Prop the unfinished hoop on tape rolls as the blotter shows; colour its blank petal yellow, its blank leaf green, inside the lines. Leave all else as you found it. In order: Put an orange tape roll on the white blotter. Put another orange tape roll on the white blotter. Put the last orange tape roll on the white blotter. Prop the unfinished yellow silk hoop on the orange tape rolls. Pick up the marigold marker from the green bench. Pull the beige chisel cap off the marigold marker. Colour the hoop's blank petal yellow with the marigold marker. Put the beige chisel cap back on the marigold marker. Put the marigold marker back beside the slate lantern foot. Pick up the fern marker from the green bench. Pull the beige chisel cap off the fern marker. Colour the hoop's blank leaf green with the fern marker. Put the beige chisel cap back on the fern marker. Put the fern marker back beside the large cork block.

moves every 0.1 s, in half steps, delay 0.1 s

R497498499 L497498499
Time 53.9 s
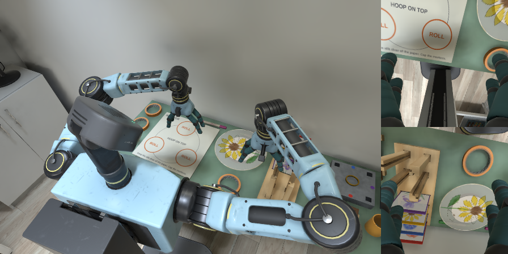C547 R542674367500600500406500534112t519434631i519566631m481566631r481434631e552621292 L476672413500600500594500466112t519566631i519434631m481434631r481566631e400628419

R497494499 L497494499
R497480499e501482502 L497480499e502482499
R496462497e500464500 L496462497e502464499
R498442497e500448500 L496444497e502448499
R496434497e500442500 L496436497e502442499
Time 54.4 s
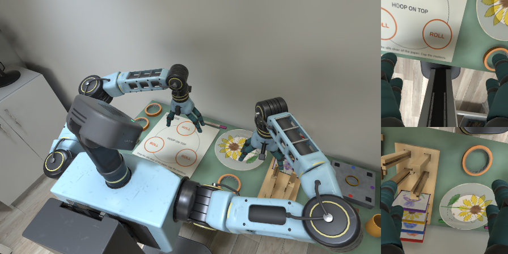C547 R542670368500600500406500534112t519434631i519566631m481566631r481434631e552617292 L476668413500600500594500466112t519566631i519434631m481434631r481566631e401623418

R496434497e499442503 L497434499e502442499
R497440499e501444502 L497440499e502444499
R497446499e501446502 L497446499e502446499
R499456498e503450501 L497458499e501452502
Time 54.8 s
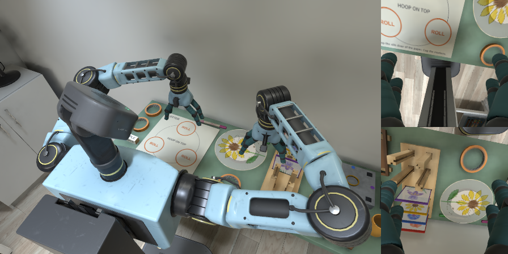C547 R541660367500600500406500534112t519434631i519566631m481566631r481434631e552608292 L476658413500600500594500466112t519566631i519434631m481434631r481566631e401614418

Re503464501 L497474499e501468502
hold
hold
hold
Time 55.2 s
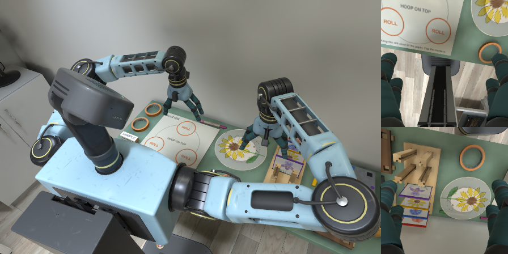C547 R542656367500600500406500534112t519434631i519566631m481566631r481434631e552603292 L476654413500600500594500466112t519566631i519434631m481434631r481566631e401610419

hold
B502499494
B508497479
B515494460
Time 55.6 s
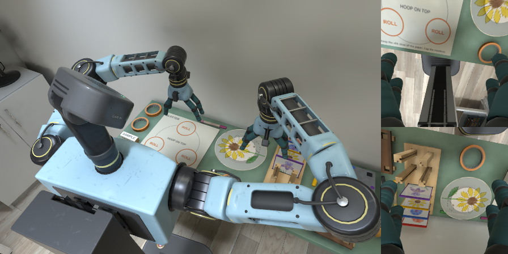C547 R543656366500600500407500536112t519434631i519566631m481566631r481434631e552603290 L478654413500600500593500464112t519566631i519434631m481434631r481566631e404610420

B520491447
R504502503 B521490446
B517492456
B510496474
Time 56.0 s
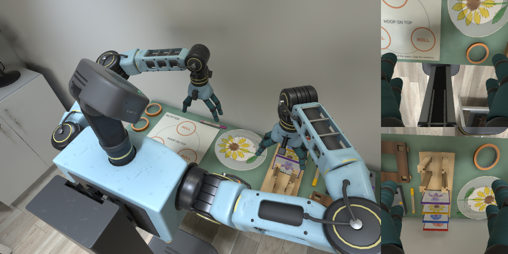C547 R556657356499600500413499549112t519434631i519566631m481566631r481434631e553604279 L499654412499600500587500451112t519566631i519434631m481434631r481566631e424610429

L487494493
hold
hold
hold
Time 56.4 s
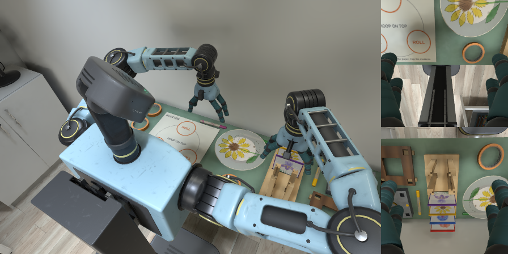C547 R555655354500600500414500550112t519434631i519566631m481566631r481434631e553603278 L499653411500600500587500450112t519566631i519434631m481434631r481566631e426610430

L505502502
hold
hold
hold
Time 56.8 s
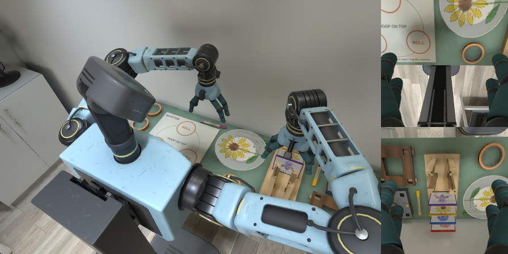C547 R556656355499600500414500550112t519434631i519566631m481566631r481434631e553603278 L500654411500600500587500450112t519566631i519434631m481434631r481566631e426610430

R482508505500498500500t500501500i500499500m500499500r500501500 L477502508500480500500t500498500i500501500m500501500r500499500
R470524512500494500500t500507502i500489503m500489503r500511503 L462508519500456500500t500493502i500511503m500511503r500489503
R452540525500492500500t500503500i500497500m500497500r500503500 L440516532500428500500t500497500i500503500m500503500r500497500
R437550531500490500500t500508502i500487503m500487503r500513503 L422520541500408500500t500492502i500513503m500513503r500487503
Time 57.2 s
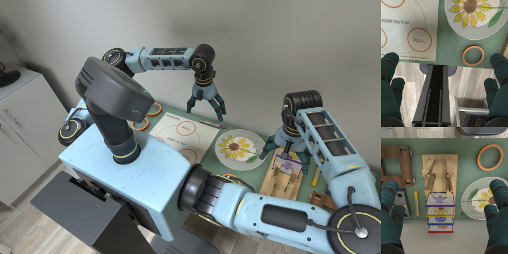C547 R553659356500600500412500548105t519439632i519560633m481560633r481440633e554603280 L496655413500600500594500467106t519561632i519440633m481440633r481560633e422610432

R427556534500488500500t500498499i500503499m500503499r500497499 L411522545500396500500t500502499i500497499m500497499r500503499
R426558535500486500500i500504498m500504498r500496498 L406522548500392500500
R426558535502486499500 L406522548500390500500i500494498m500494498r500506498
R427560534503486501500 L407522547500390500500
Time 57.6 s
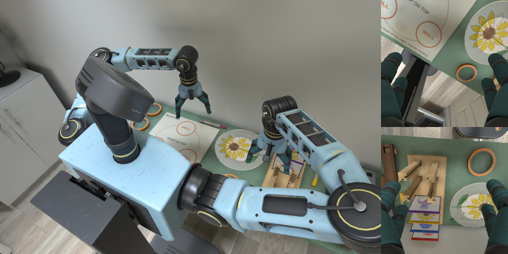C547 R542668362501600499409501542108t519437631i519562632m481562632r481438632e556599288 L481659421501600500597499524108t519563631i519438632m481438632r481562632e407611436

R427560537503486501500 L407524547498388501500e404502505
R428562536501486502500 L407524547498388501500
R433568531501488502500 L407524547498388501500
R441576526501490502500 L406522548499390503500
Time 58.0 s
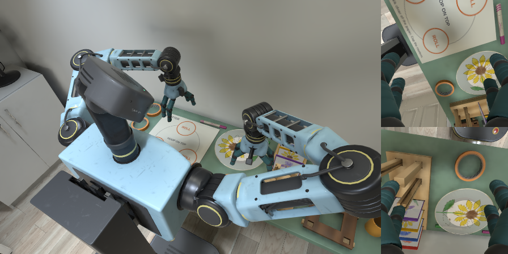C547 R531678367501600499407501536110t519437631i519563631m481563631r481437631e556592303 L467663428501600500565500576110t519563631i519437631m481437631r481563631e390612437

R452584520503492501500e505500596 L407522547501390502500
R460590518503492501500e517526591 L409522546501390502500
R465592515e527550586 L409524546501388502500
R467594514501494502500e532566581 L409522546500388500500
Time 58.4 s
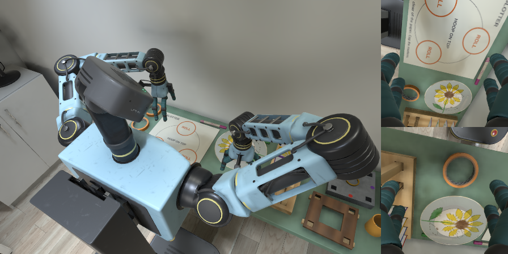C547 R524692371501600499405501531110t519437631i519563631m481563631r481437631e557593318 L452666436501600500510500600110t519563631i519437631m481437631r481563631e375615434

R468594513501494502500e526570579 L410522548500390500500
R468594513503494501500e515566581 L409522546498390501500
R469594515503494501500e512570578 L409522546498390501500
R469592515e507570574 L409524546499392503500
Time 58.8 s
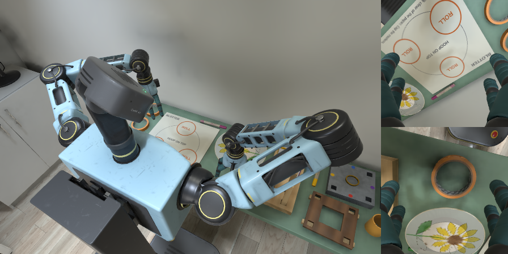C547 R519707373501600499404501528110t519437631i519563631m481563631r481437631e560604331 L438670444501600500450501587110t519563631i519437631m481437631r481563631e362619429

R473582513503496501500 L420520541501402502500
R478568510503496501500 L433518533501420502500
R487544505 L458510519500448500500
L478504510
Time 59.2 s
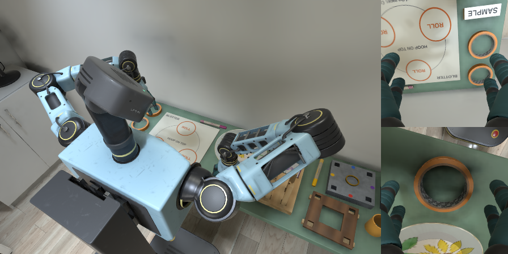C547 R515719375500600500403500526110t519437631i519563631m481563631r481437631e560613341 L426673450501600500416501554110t519563631i519437631m481437631r481563631e354623424

L492500502501490502500
hold
R501500497
hold
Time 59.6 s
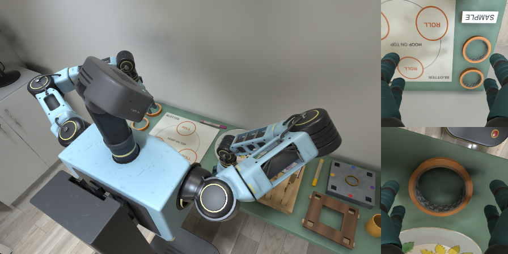C547 R515720375500600500403500526110t519437631i519563631m481563631r481437631e560613342 L425673451500600500413500550110t519563631i519437631m481437631r481563631e354624423

R499488498 L495510503
R501464497 L487530514
R503440494505500509500 L476558527
R507426487513502523500 L468582541
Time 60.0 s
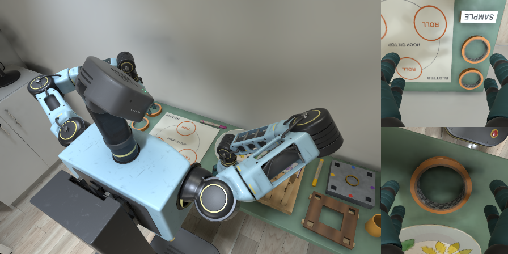C547 R515716375499600501403499526110t519437631i519563631m481563631r481437631e560611339 L424677453500600500414500550110t519563631i519437631m481437631r481563631e353625423

R510424481521504537500e534486348 L461598549
R511430478525506545500e533512321 L459606553
R511436478527506549500e521546309 L457610554
R510438481528504551500 L455612555
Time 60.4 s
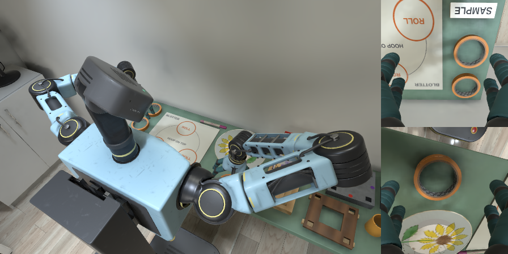C547 R516704373478597513407476527110t519437631i519563631m481563631r481437631e566611312 L417694461500600499413500550110t519563631i519437631m481437631r481563631e352629422

R510440481528504551500 L454612558
R507440480529504552500e454696315 L453612559e516514516
R504444482526502550500e433704352 L457604554e521512518
R505452481522502543500 L462592547e522508520
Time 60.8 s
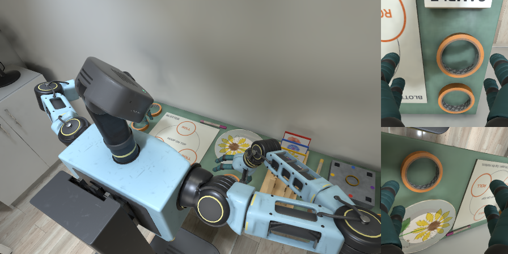C547 R517695370453584528419447523110t519437631i519563631m481563631r481437631e561638282 L410712470500600499414500550110t519563631i519437631m481437631r481563631e354632424

R505466484515502531500 L471566534e519510514
R501480490510502517500 L482540521
hold
hold
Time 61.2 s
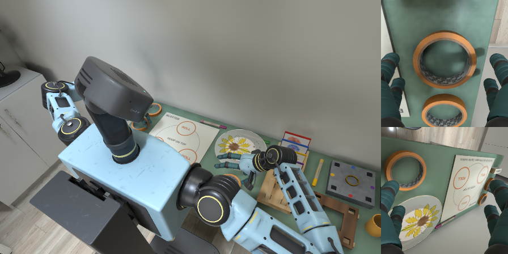C547 R518690369443575534427435520110t519437631i519563631m481563631r481437631e553652274 L406720475500600500413500550110t519563631i519437631m481437631r481563631e357633426

hold
R501500497
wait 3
R500500496
L501496497
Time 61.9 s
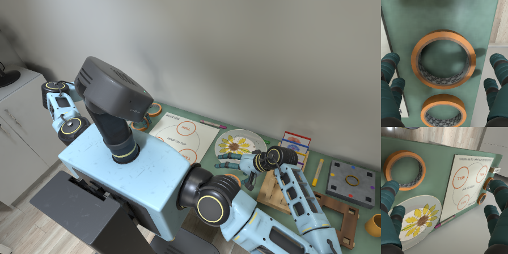C547 R518690369443575534427435520110t519437631i519563631m481563631r481437631e553652274 L407720475500600500414500550110t519563631i519437631m481437631r481563631e357633426

hold
hold
hold
L499500498
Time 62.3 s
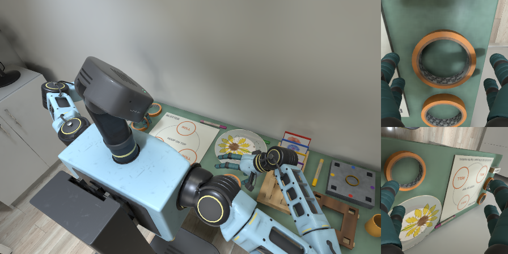C547 R518690369443575534427435520110t519437631i519563631m481563631r481437631e553652273 L407720475500600500413500550110t519563631i519437631m481437631r481563631e357633426

hold
Re495518503
Re485540506
Re475560509
L499498498
Re488530507
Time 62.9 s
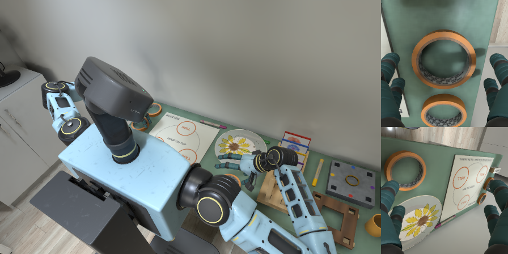C547 R518690368443575534427435520110t519437631i519563631m481563631r481437631e550660274 L407720475500600500414500550110t519563631i519437631m481437631r481563631e357633426

hold
hold
hold
L498512497t500498500i500502500m500502500r500498500
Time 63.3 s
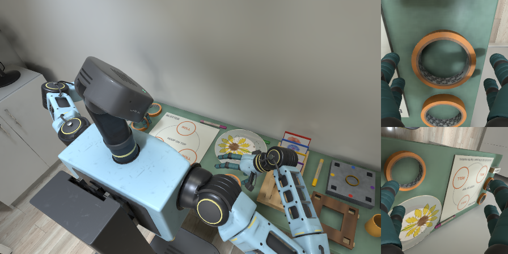C547 R518690369443575534427435520110t519437631i519563631m481563631r481437631e549661274 L407720475500600500414500550110t519563631i519437631m481437631r481563631e357633426

L498524497t500495500i500504500m500504500r500495500
L498534497i500504500m500504500
L499534498t500496500i500504500m500504500r500496500
L499526498t500496500i500504500m500504500r500496500
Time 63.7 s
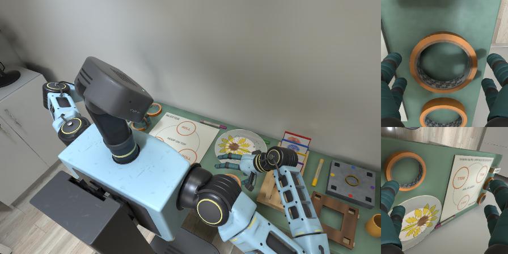C547 R518690368443575534427435520110t519437631i519563631m481563631r481437631e549661274 L406724474500600500414500550101t519558631i519441631m481441631r481559631e358634427

L499516498t500496500i500504500m500504500r500496500
Lt500496500i500504500m500504500r500496500
Lt500496500i500504500m500504500r500496500
L499500498t500496500i500504500m500504500r500496500
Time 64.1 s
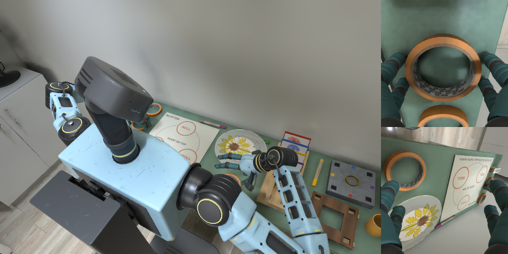C547 R518690369443575534427435520110t519437631i519563631m481563631r481437631e549661274 L406727474500600500413500550092t519554631i519446632m481446632r481554631e358635427

Lt500496500i500504500m500504500r500496500
Lt500496500i500504500m500499500r500496500
Lt500499500i500500499m500501500r500499500
Lt500495501i500508501m500509501r500492501
Lt500490501i500517501m500519501r500484501
Lt500486500i500523500m500524500r500478500
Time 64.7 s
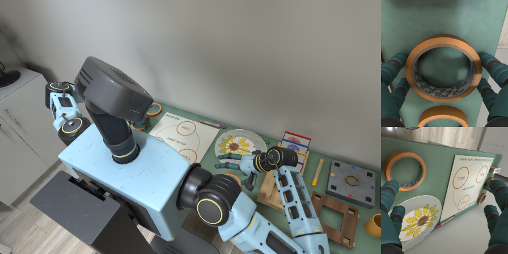C547 R518690369443575534427435520110t519437631i519563631m481563631r481437631e549661274 L406727474500600500413500550084t519549631i519449631m481448631r481550632e358635427

Li500521500m500522500
L499484498
L501456497
L512434477
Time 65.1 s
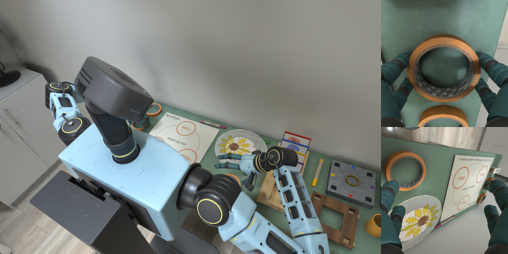C547 R518690369443575534427435520110t519437631i519563631m481563631r481437631e549661274 L406725474500600500414500550077t519546631i519453632m481452632r481548632e358634427

L533426445
L553438411
L567460387
L575480373
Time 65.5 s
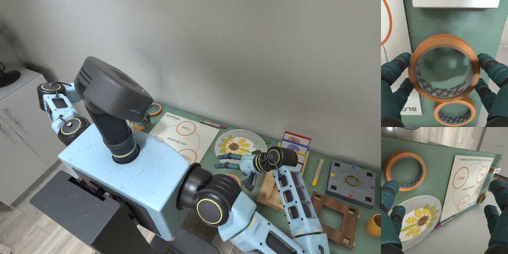C547 R518690368443575534427435520110t519437631i519563631m481563631r481437631e549661274 L413715464500600501414499550077t519546631i519453632m481452632r481547632e354632424

L580494368e512496514
L575518373e529498523
L565546388e543506531
L548562414e545512532
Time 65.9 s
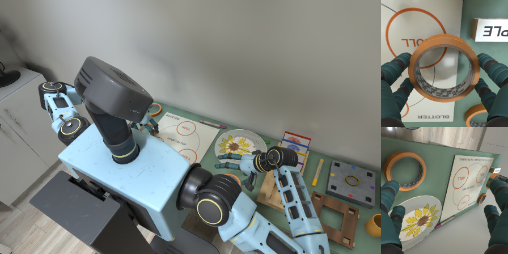C547 R518690368443575534427435520110t519437631i519563631m481563631r481437631e549661274 L425717444499600501413499550077t519546631i519453632m481452632r481547632e357632426

L530560447
L513544474
hold
hold
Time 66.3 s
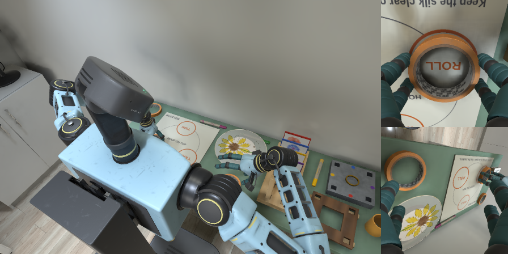C547 R518690369443575534427435520110t519437631i519563631m481563631r481437631e549661274 L429725438500600500413499550077t519546631i519453632m481452632r481547632e362634430

L498502497
hold
hold
R498506501497496495500 Lt500495500i500509500m500509500r500491500
R495514503495494487500 Lt500499500i500499500m500499500r500501500
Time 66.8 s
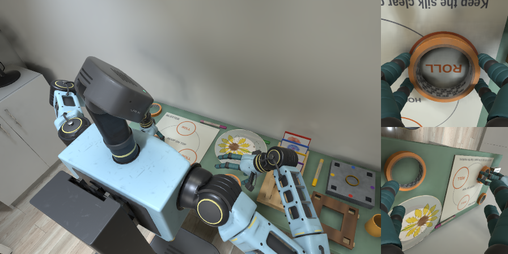C547 R518690368443575534427435520110t519437631i519563631m481563631r481437631e550661274 L429725438500600500414500550077t519546631i519453632m481452632r481547632e362634430

R494524506491490480500 Lt500502500i500498500m500498500r500502500
R491532509490488474500e550450541 L500494500t500504500i500496500m500496500r500504500
R493536508488486470500 L500472500t500512500i500490500m500490500r500510500
R495538507489486467500 L499448507t500516499i500484499m500483499r500517499
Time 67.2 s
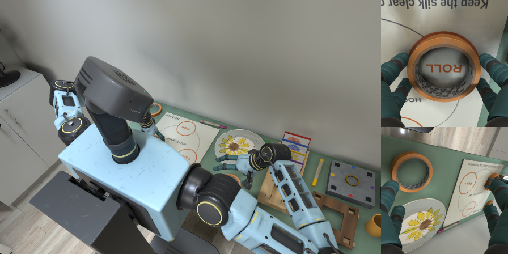C547 R517695370451583526418446518110t519437631i519563631m481563631r481437631e557654280 L429724438500600500413500550088t519552631i519448632m481447632r481552632e362634430

R497538506489486467500 L495442540t500512500i500489500m500489500r500511500
R495540507489486467500 L491452578t500505500m500496500
R493540508489486467500 L486476614i500499500m500501500
R491540512487486468500 L486494634r500499500
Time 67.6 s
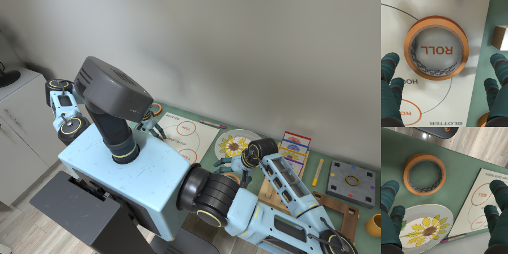C547 R517702371465592517408462514110t519437631i519563631m481563631r481437631e559658289 L428716447500600500414500550111t519564631i519437632m481436632r481564631e360632429

R491538512487486468500 L485506641
R491538512487486468500 L486508643
R491538509488486466500 L484510644e559504531
R491540509488486466500 L484510644502500499500e568506531
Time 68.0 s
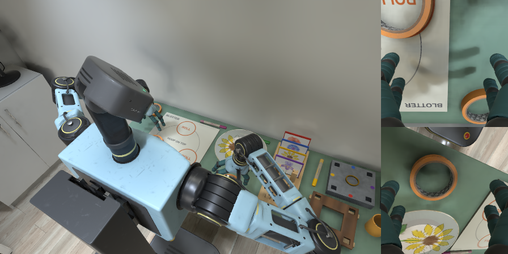C547 R516708373481598508402480508110t519437631i519563631m481563631r481437631e557668300 L426718470500600499414501550110t519563631i519437631m481437631r481563631e366633432

R491544509489486467500 L484510644
R491546509490486469500 L485510641
R494548506492488477500 L488510626
R497546502494494485500 L491508603
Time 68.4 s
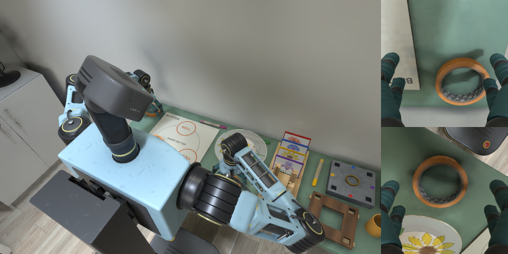C547 R515715374496600502400496502110t519437631i519563631m481563631r481437631e554673307 L423719490501600498414501550110t519563631i519437631m481437631r481563631e375634436

R499534498 L493504566
hold
L499500510
hold
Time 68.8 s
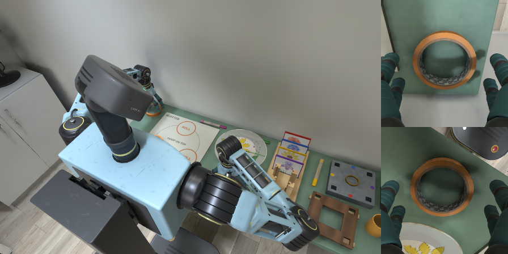C547 R515720375500600500400500501110t519437631i519563631m481563631r481437631e553676309 L422720501501600499414501550110t519563631i519437631m481437631r481563631e386638439

hold
hold
L498512497t500495500i500504500m500504500r500496500
L498524497
L498534497t500495500i500504500m500504500r500496500
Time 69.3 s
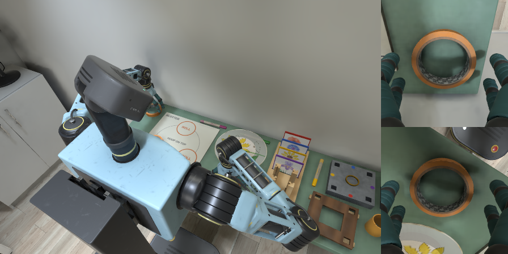C547 R515720375500600500400500501110t519437631i519563631m481563631r481437631e553676309 L422721502500600500414500550106t519561631i519439632m481439632r481561632e387639439

L498534497t500496500i500504500m500504500r500496500
L498526497t500495500i500504500m500504500r500496500
L501514497t500496500i500504500
L501506497t500496500i500503500m500503500r500497500
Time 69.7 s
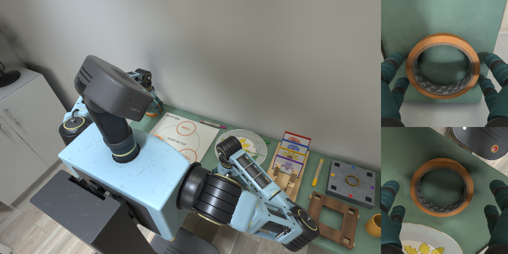C547 R515720375500600500400500501110t519437631i519563631m481563631r481437631e553676309 L422726502500600500414500550095t519554631i519444632m481444632r481556632e389642439

Lt500496500i500503500m500503500r500497500
Lt500496500i500503500m500503500r500497500
Lt500496500i500503500m500503500r500497500
Lt500501500i500503500m500498500r500497500
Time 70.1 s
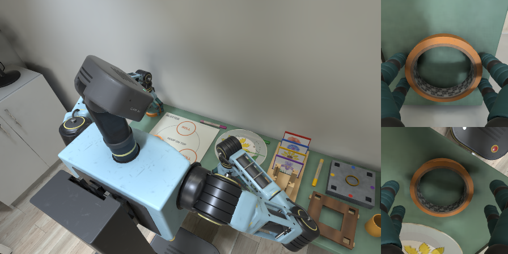C547 R515720375500600500400500501110t519437631i519563631m481563631r481437631e553676309 L422727502500600500414500550087t519551631i519448631m481446632r481551632e389642439

Lt500501500i500499500r500497500
Lr500497500
Lt500497500i500503500m500504500
Lt500491500i500513501m500513501r500489501
Lt500486500i500522500m500521501r500481500
Lt500486500i500522500m500521501r500479500
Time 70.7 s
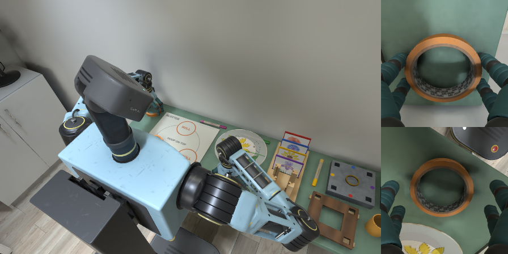C547 R515720375500600500400500501110t519437631i519563631m481563631r481437631e553676309 L422727502500600500414500550082t519548631i519450631m481449632r481548632e389642439

hold
Lr500480500
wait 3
L499472498
L505448493
L528436473
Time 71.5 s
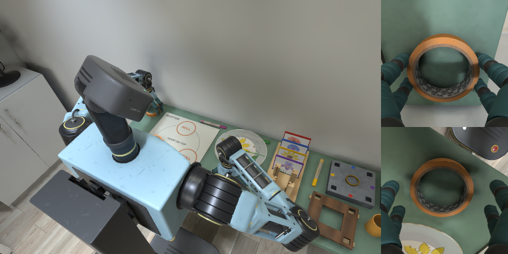C547 R515720375500600500400500501110t519437631i519563631m481563631r481437631e553676309 L422725502500600500414500550077t518545631i519452632m481451632r481546632e388640439

L558442444
L585462423
L599480410
L606492406
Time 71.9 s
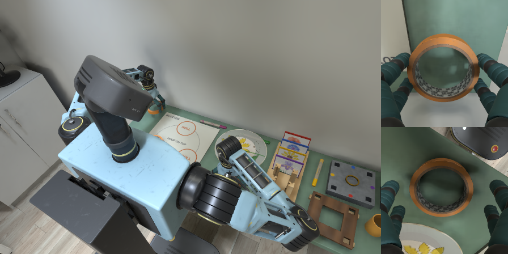C547 R515720375500600500400500501110t519437631i519563631m481563631r481437631e553676309 L431717494500600501413500550077t518545631i519452632m481451632r481546632e385635439

L606498404e533486506
L606498404
L606498404
L606498404
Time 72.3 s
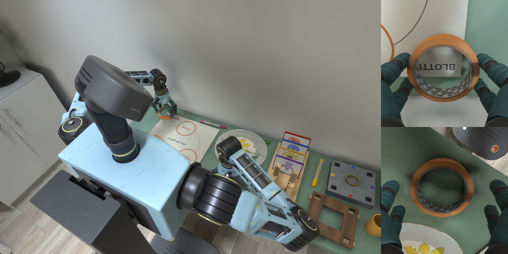C547 R515720375500600500400500501110t519437631i519563631m481563631r481437631e553676309 L448717479500600500413500550077t518545631i519452632m481451632r481546632e390633440

L606500406
L594520415
L577540429
L551548453
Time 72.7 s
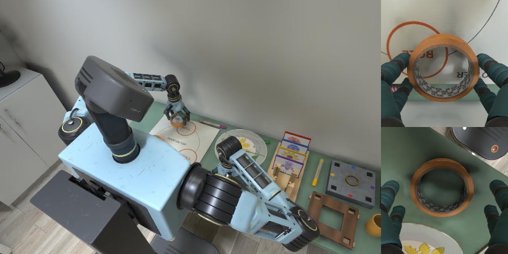C547 R515720375500600500400500501110t519437631i519563631m481563631r481437631e553676309 L465718465500600500413500550077t518545631i519452632m481451632r481546632e400634440

L525542475
L509524491
hold
hold
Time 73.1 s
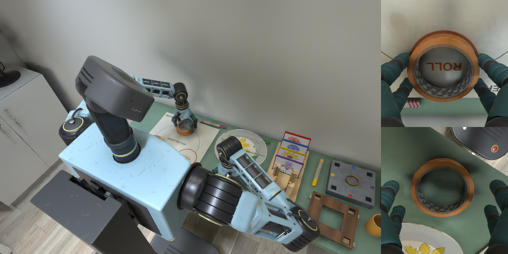C547 R515720375500600500400500501110t519437631i519563631m481563631r481437631e553676309 L470725461500600500413500550077t518545631i519452632m481451632r481546632e404637440

hold
hold
Re522476511
R497498499e540450521
Re552430528
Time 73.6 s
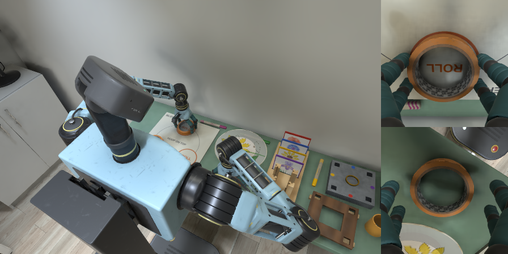C547 R515720375500600500400500501110t519437631i519563631m481563631r481437631e555673310 L470725461500600500414500550077t518545631i519452632m481451632r481546632e404637440

Re550422532
Re544422530
Re538422531
Re532424533
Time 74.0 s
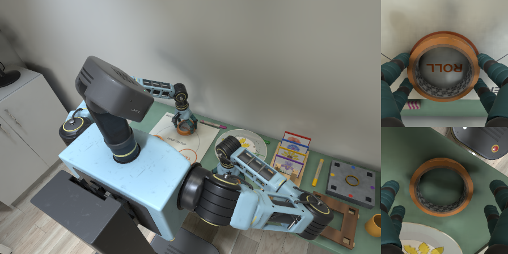C547 R515720375501600500400501500110t519437631i519563631m481563631r481437631e562661315 L470725461500600500414500550077t518545631i519452632m481451632r481546632e403637440

Re528424533
Re523426533
Re518426536
Re514422538
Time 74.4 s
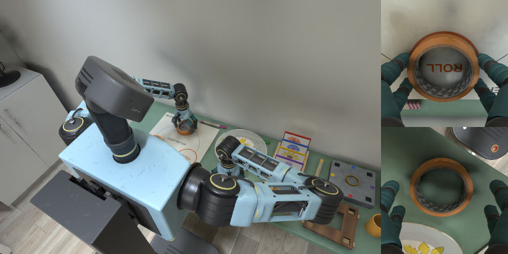C547 R515720375501600500400501501110t519437631i519563631m481563631r481437631e566649321 L470725461500600500414500550077t518545631i519452632m481451632r481546632e403637440

Re509438532
hold
hold
hold
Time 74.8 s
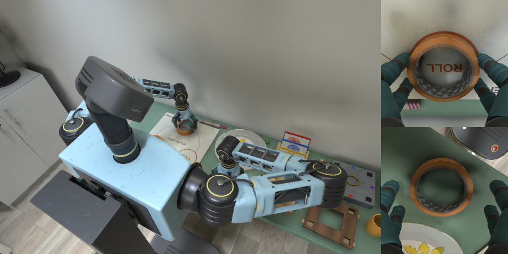C547 R515720375500600500400500501110t519437631i519563631m481563631r481437631e567642324 L470725461500600500414500550077t518545631i519452632m481451632r481546632e403637440

R499500498
hold
hold
R502512499t500505500i500494500m500494500r500506500
R503524501
